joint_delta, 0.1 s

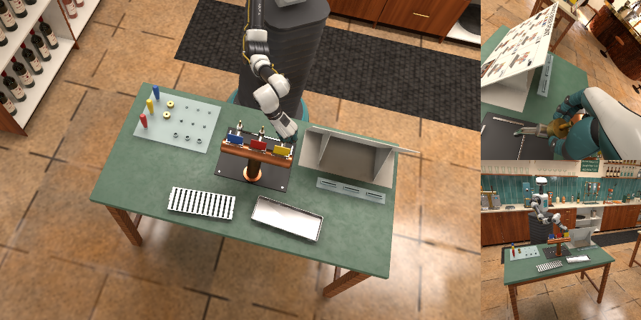R joints 45 17 75 38 -92 -36, 612 -291 228, 0 0 -100, 79 61 0, 25, tips 15 27 124, 24 66 125, 6 67 126, -10 40 65, -21 39 58. Torso joints 437. Base. Camera 1253 -804 1552, -40 21 -89, 36 93 6

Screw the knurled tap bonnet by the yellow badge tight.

R448454579318546740484t501516496i498491497m500489496r500500497l500500498 B500500500
